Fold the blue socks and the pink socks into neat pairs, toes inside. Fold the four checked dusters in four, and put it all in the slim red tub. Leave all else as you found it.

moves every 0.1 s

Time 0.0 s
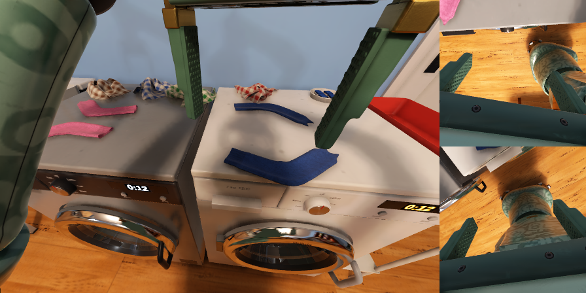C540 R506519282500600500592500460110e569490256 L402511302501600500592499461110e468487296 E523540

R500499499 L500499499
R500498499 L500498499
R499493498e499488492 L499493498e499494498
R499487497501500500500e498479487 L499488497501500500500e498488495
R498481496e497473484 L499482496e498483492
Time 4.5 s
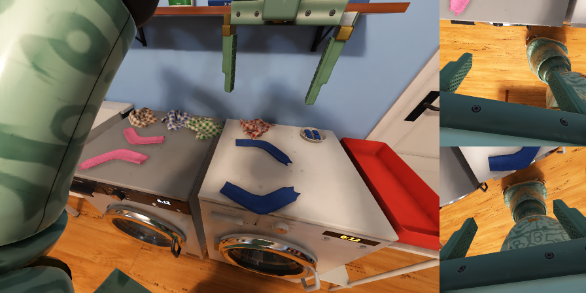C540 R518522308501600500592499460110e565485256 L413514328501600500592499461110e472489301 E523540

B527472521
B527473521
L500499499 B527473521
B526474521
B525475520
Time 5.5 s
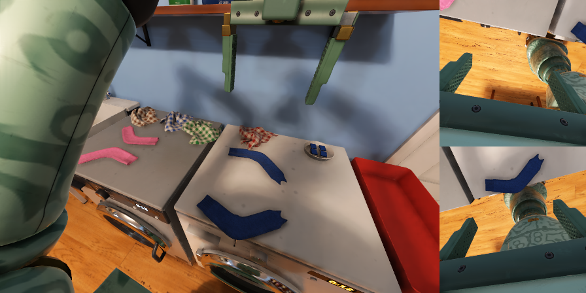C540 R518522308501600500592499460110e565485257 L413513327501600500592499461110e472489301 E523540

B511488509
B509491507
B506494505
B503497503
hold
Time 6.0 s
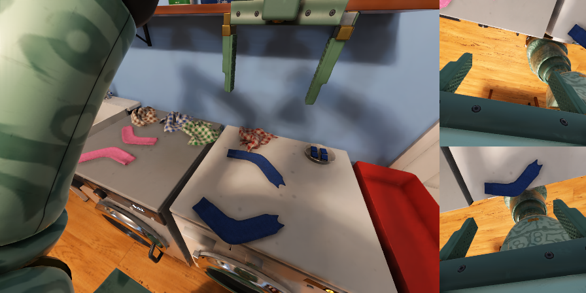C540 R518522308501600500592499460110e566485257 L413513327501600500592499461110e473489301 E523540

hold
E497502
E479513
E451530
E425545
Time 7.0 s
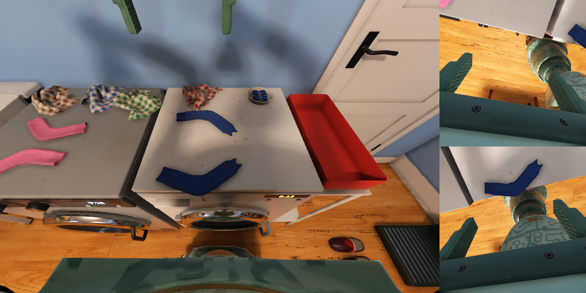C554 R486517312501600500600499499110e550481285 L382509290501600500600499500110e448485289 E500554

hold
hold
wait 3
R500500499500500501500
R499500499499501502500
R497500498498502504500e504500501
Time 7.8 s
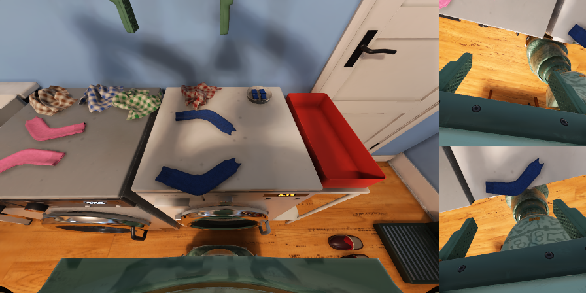C554 R485517312498600499600502499110e550481286 L382509289501600500600499501110e447485289 E500554

R496499497498502506500
R495499496497503507500e508500501
R493499495495504509500e509500501
R491498495494506512500e512500501
R489496493493507514500e515502503
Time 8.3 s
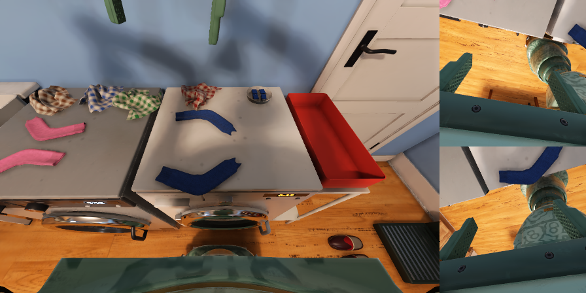C554 R482517310484599493598515492110e555481286 L382509289501600500600499501110e447485289 E500554

R488493491491509515500e516503503
R486490490488511517500e518503503
R484486489486513519500e520504503
R484481489483515520500e522505503
R484476489480516521500e523506503
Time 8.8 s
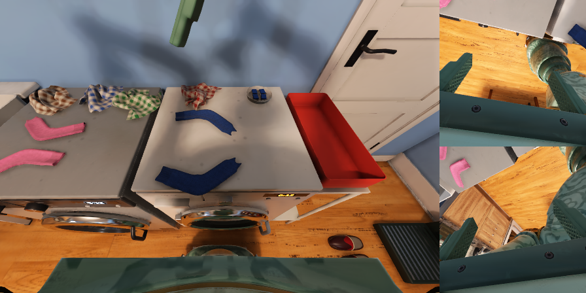C554 R473510305448582478582542461110e565483287 L382509289501600500600499501110e447485289 E500554

R484470491476518522500e524506502
R486463493471521523500e526508502
R490458498467523523500e528509501
R495453505463524523500e529510500
R501450513459524523500e529510499
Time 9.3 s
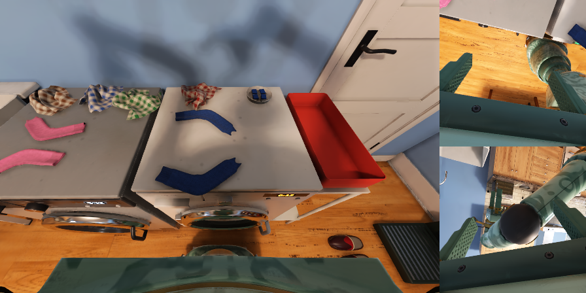C554 R467489304411537473538530413110e578486288 L382509289501600500600499501110e447485289 E500554

R507449522454525523500e530512498
R515452531450525523500e530513497
R523460540447525522500
R532469548444524522500
R539481553441523522500
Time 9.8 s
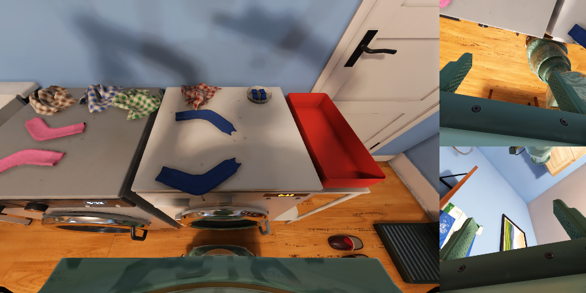C554 R479468324401486510499446416110e593493286 L382509289501600500600499501110e447484289 E500554

R545496556439523522500
R550512556438523521500
R554529552438522521500e527516489
R556545543439522520500
R556560533440523519500e525518488
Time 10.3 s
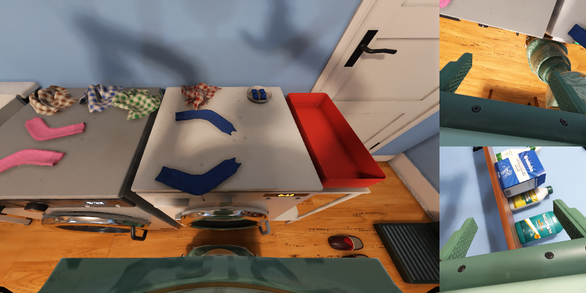C554 R506482351423495564516402511110e608501280 L382509289501600500600499501110e447484289 E500554

R560568523441525518500e525522488
R566573515444526518500e526524485
R570575507449527516500e525527484
R571574498453528513500e524529483
R568572486456528511500e522528481
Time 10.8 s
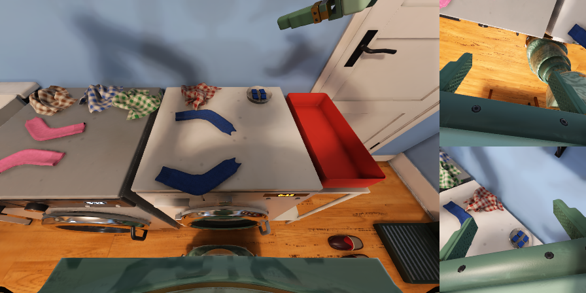C554 R542521355454546576563457565110e622515272 L382509289501600500600499501110e447485289 E500554

R564568475459527509500e520526479
R559562466462525506500e517523479
R554555460465524503500e515518477
R550548456468522501500e512516477
R546542454470521500500e511515476
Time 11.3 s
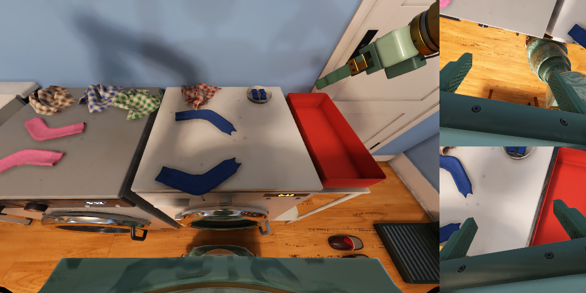C554 R571551334477584548590501543110e631526259 L382508289501600500600499501110e447484289 E500554

R542535454473519498500e509513478
R538528456477516497500e507510479
R534523458480514496500e506508480
R530518461482512495500e505506481
R527514465485511495500e504504483
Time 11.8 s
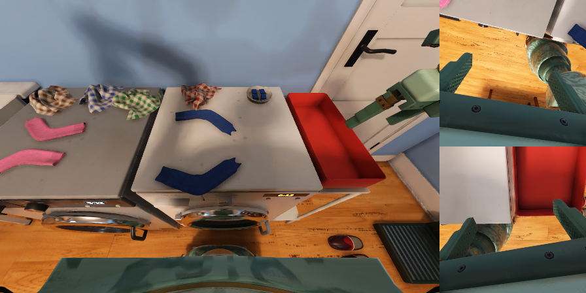C554 R590564312491598518599507515110e635532247 L382509289501600500600499501110e447485289 E500554

R523510469487509495500e503503485
R520507473489508496500e502502487
R516505479491506496500e502502490
R513504483493504497500
R510503487495503497500
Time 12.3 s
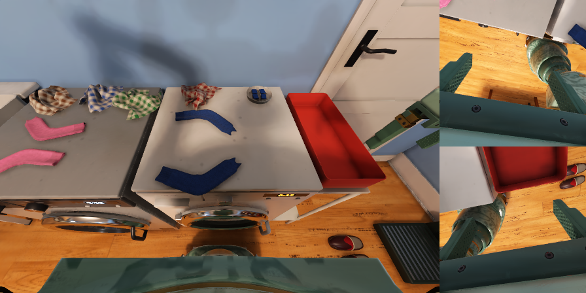C554 R598567300498600503600502503110e637533240 L382509289501600500600499501110e447484289 E500554

R507502491497503498500
R503501495
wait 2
R500499500
hold
L499499500501499500500
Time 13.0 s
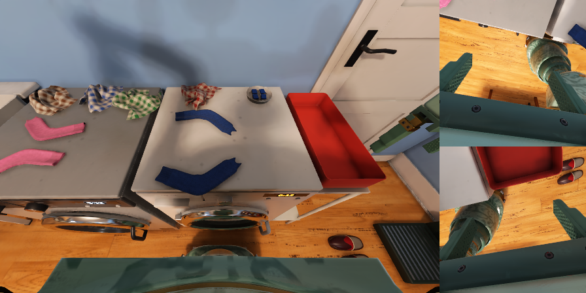C554 R600568298500600500600500500110e637533238 L382509289501600500600499501110e447484289 E500554

L498498500502498501500
L496497500503496502500
L494497501505494503500e498502502
L493495502507492503500e497503503
L491494502508491504500e496502503
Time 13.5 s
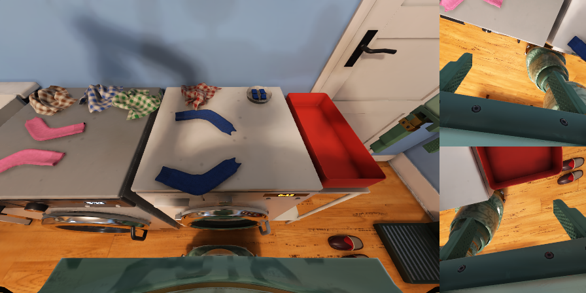C554 R600568298500600500600500500110e637533238 L380507290497600508599503510110e446485289 E500554

L490492502509490504500e496501502
L488489502510488505500e495502502
L486487502512487506500e495502502
L485484502514486507500e495502502
L484480501516484508500e495503503
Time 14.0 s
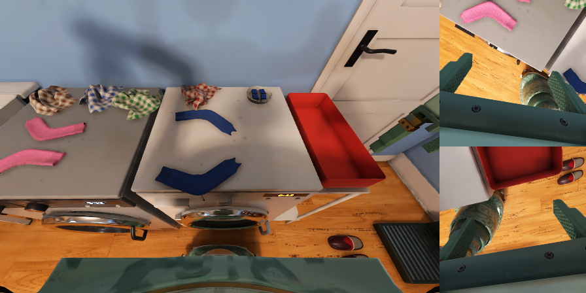C554 R600568298500600500600500500110e637533238 L373501291483595525594508533110e444486290 E500554

L483477500517483509500e494504504
L482473499518482510500e492504504
L482470497519482510500e492506505
L483466496520481511500e492507506
L484465494520480512500e491509507
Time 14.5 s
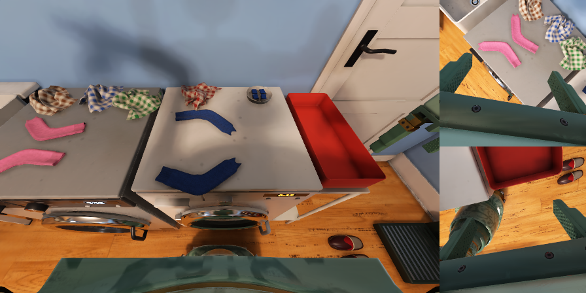C554 R600568298500600500600500500110e637533238 L364487291455578544576507565110e440488292 E500554

L485463492520478512500e490512509
L487464491519476513500e488516511
L489466490518474514500e487524515
L491470489517471515500e484532518
L494477489515469515500e481539519
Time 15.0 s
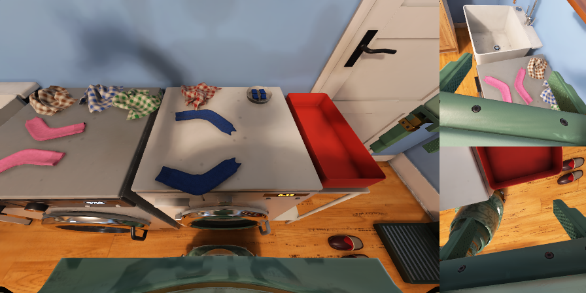C554 R600568298500600500600500500110e637533238 L358468286420548537539494592110e433498299 E500554

L496485488511469516500e477544518
L496492485505469517500
L497497481499468517500
L498501474493466517500
L501503467487464517500
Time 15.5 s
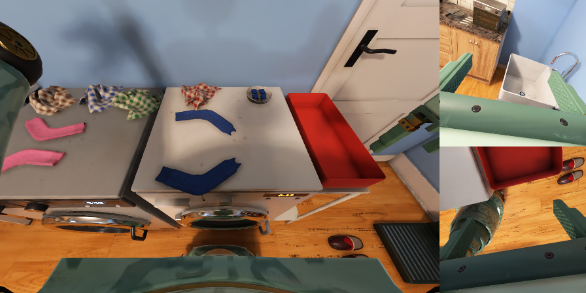C554 R600568298500600500600500500110e637533238 L357464276403517485483492598110e418524305 E500554

L506502461481463515500e451552486
L513498459477461513500e450546477
L524493462476459513500e448541469
L534489470475459514500e448535461
L546486481475459516500e449529454
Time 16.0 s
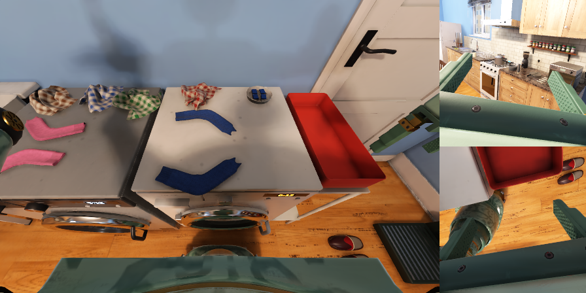C554 R600568298500600500600500500110e637533238 L367462259437475426422513562110e391548292 E500554

L559483496475460521500e453519450
L573484516473464526500e457509448
L584490540471471532500e463498450
L584501556470482533500e472490459
L574512560470492530500e480486470
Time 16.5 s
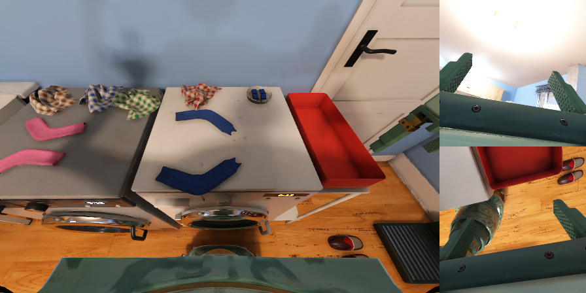C554 R600568298500600500600500500110e637533238 L401457269502427431401487511110e371551268 E500554

L563522557470499525500e486486478
L553530554470502522500e489487481
L547539552470502521500e490487482
L541549549469501520500e491488481
L535557545468500518500e491490479
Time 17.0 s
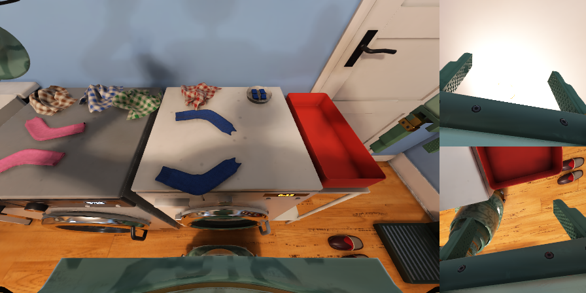C554 R600568298500600500600500500110e637533238 L433476302541410483416456532110e365545258 E500554

L528565540467500516500e492489479
L521573535466500515500e492490478
L514578529466499514500e493492477
L507580521465500511500e494495476
L502580516460503503500e495495480
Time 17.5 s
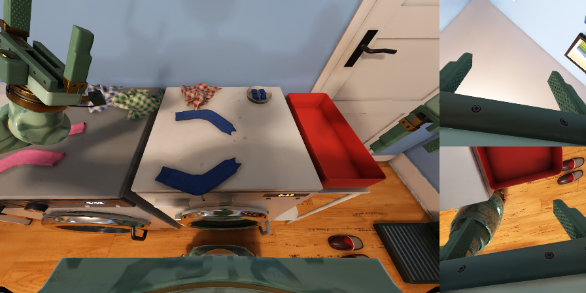C554 R600568298500600500600500500110e637533238 L443515320561429535427465558110e362542246 E500554

L498571517451511487500e497498489
L496547522447517468500e501502504
L498523528451519455500e504505518
L500509531458517450500e506505526
L502506531462516449500e508504529
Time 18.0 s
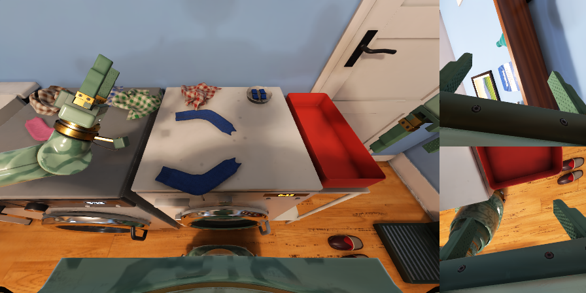C554 R600568298500600500600500500110e637533238 L441536331547447570452552571110e363543251 E500554

L504508529465514450500e510503530
L507511528466512451500e512504530
L511516525467510453500e513502530
L515521521467508453500e514501530
L518526516468506455500e515500529
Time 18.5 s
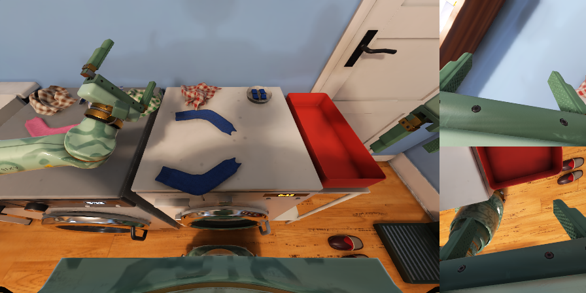C554 R600568298500600500600500500110e637533238 L446544347524470592545588516110e369544266 E500554

L520530511468504457500e515499527
L523533506468502460500e515498526
L524534501468500464500e518497525
L524535496468498467500e516496522
L522535491469495471500e517496521
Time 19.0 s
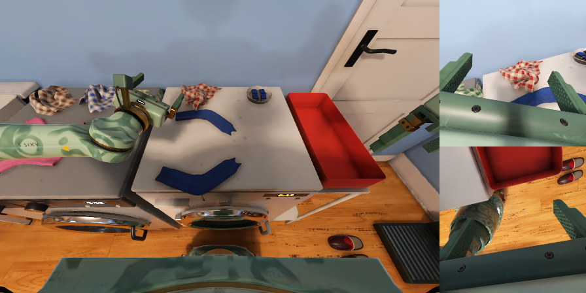C554 R600568298500600500600500500110e637533238 L458562350520512597592532477110e377543279 E500554

L519534487470493477500e516495519
L515532484472492482500e514494516
L510529482474492488500e512494513
L505526480475492493500e509493510
L500523480477493497500
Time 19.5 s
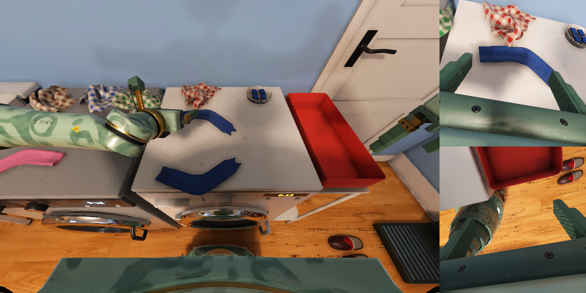C554 R600568298500600500600500500110e637533238 L464579341516552584599493486110e385541287 E500554

L496519480479495501500
L493516480480496504500
L492512479481498505500e502493502
L491509479482499506500e500494501
L490507479482501507500e499494500
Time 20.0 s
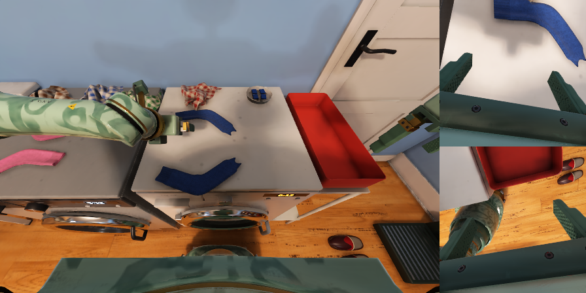C554 R600568298500600500600500500110e637533238 L461586331507579561600496495110e386537289 E500554

L490504479484502507500e498494499
L491502479485503506500e497494498
L493501479485504505500e498494499
L494500480485504504500e499495499
L494498480486504503500e498495498
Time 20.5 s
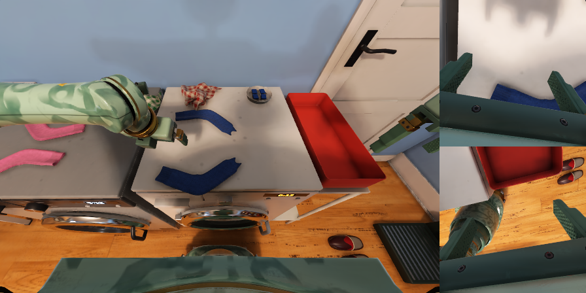C554 R600568298500600500600500500110e637533238 L457588320501593537599504489110e385534288 E500554

L495496480487505503500e498495498
L496496481488505502500e500496499
L497496483489504502500e498495499
L498496484490504501500e499497499
L498495485491504501500e499497499
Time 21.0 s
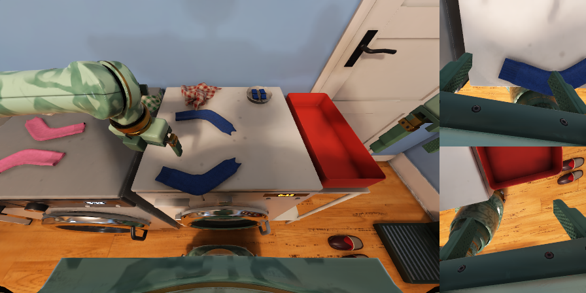C554 R600568298500600500600500500110e637533238 L455586310499599516598504480110e384532287 E500554

L498495486492504500500
L499495488493504500500
L499495490494503500500
L499496491495502500500
L500496492496502500500
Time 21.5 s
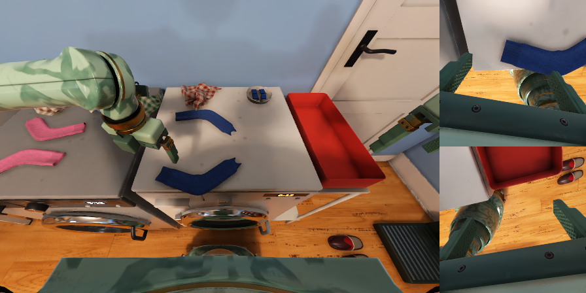C554 R600568298500600500600500500110e637533238 L454584304500600504596501474110e384530286 E500554

L500497494497502500500
L500498496497501500500
L499499497498501500500
hold
hold
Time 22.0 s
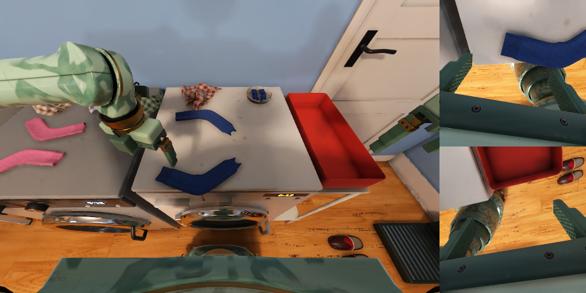C554 R600568298500600500600500500110e637533238 L454583302500600500596500471110e384530286 E500554

hold
L500506500500500500489
L500514499500500500468
L500522499e500519501
L500527499500500500477
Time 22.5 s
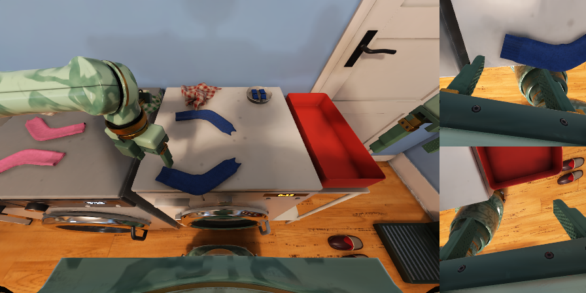C554 R600568298500600500600500500110e637533238 L454589302500600500596500471078e384534287 E500554

L500529499
L500529499501500500485
L501526499
L500521499500500500494
L500515500
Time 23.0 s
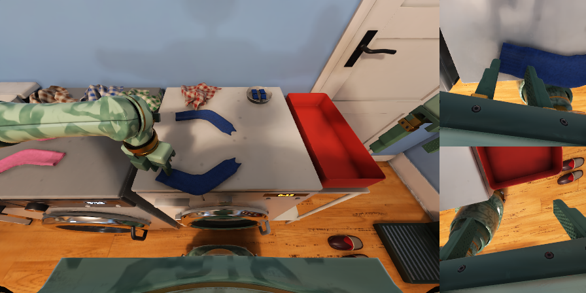C554 R600568298500600500600500500110e637533238 L454603302500600500596500471036e384544286 E500554

L500510500
L500505499
hold
L500500500
hold
L500500500
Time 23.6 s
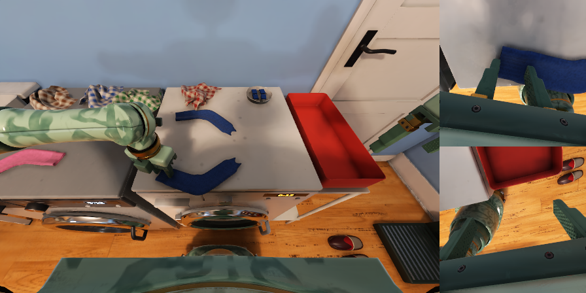C554 R600568298500600500600500500110e637533238 L454606302500600500596500471036e384546286 E500554

L500505499
L500510499
L500512499
L500511500
L500507500
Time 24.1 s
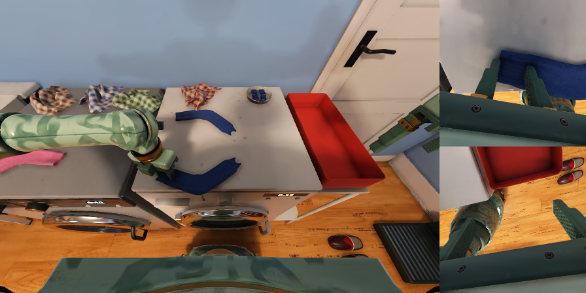C554 R600568298500600500600500500110e637533239 L454610302500600500596500471036e384548286 E500554

hold
hold
L500505500500500499495
L500503500500500499490
hold
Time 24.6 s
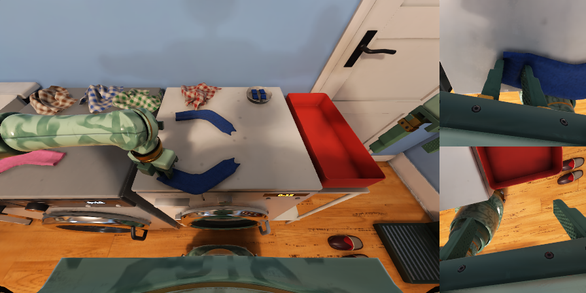C554 R600568298500600500600500500110e637533239 L454609303500600500596501471026e384548286 E500554

L500503499499500499497
hold
L500503499500500500495
hold
L500503499500500500492
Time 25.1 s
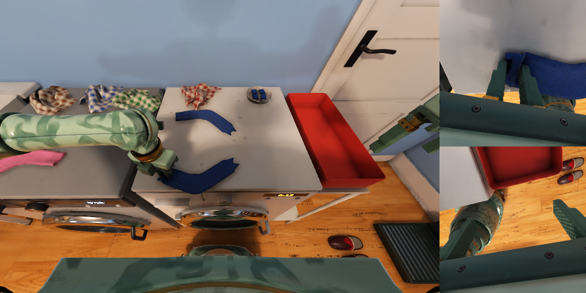C554 R600568298500600500600500500110e637533239 L454609303499600501596501471011e384548286 E500554

hold
L500503499499500499496
hold
hold
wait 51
L503494501
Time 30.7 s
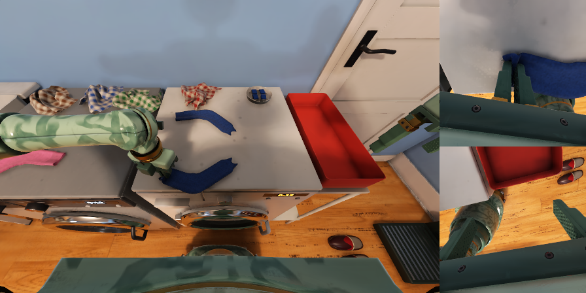C554 R600568298500600500600500500110e637533239 L454609303500600500596500471006e384548286 E500554

L507485503
L511474505500500500495
L513466506
L515463506
L515463507
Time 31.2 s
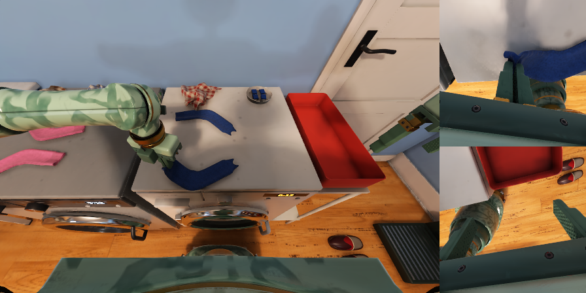C554 R600568298500600500600500500110e637533238 L460596305500600500596500471003e389539291 E500554

L515464507
L515463507
L517465507e518478510
L520466508
L522468508
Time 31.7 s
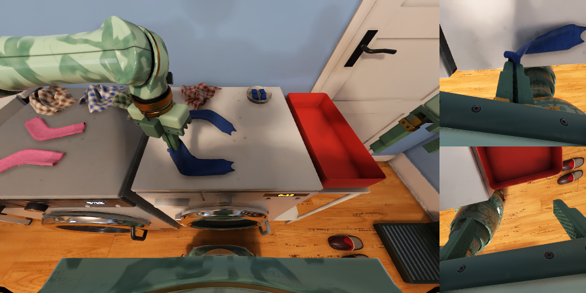C554 R600568298500600500600500500110e637533238 L469577309500600500596500471003e398525297 E500554

L522467508
L522467508
L522468508
L521468508
L521468507500501500500
